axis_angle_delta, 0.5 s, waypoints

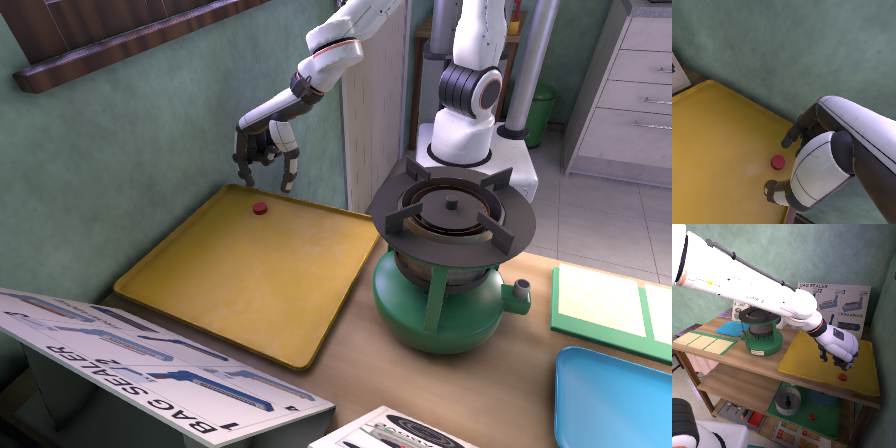R 409 -414 94, 25 -5 -97, -14 -99 1, 38, tips 21 25 177, 22 108 178, 9 62 105, -14 57 94, -30 55 84. Base. Camera 1012 -121 527, -73 -19 -65, -19 98 -6

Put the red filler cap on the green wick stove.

position: -0.8 -1.9 -3.0; rotation: 0.11 0.11 -0.99 7.0; gripper: 3.9; thumb: 0.0 0.0 0.0; index: 0.0 0.0 0.0; middle: 0.0 0.0 0.0; ring: 0.0 0.0 -0.1; little: 0.0 0.0 0.0
base: 0.0 0.0 0.0
